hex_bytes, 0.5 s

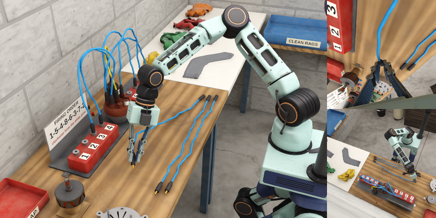R -116 832 941, -22 92 -33, 93 30 20, 14. Base. Camera 924, -1 56 83, 100 2 0

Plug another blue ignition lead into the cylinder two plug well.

98964776A79EAA7454F1A800800800
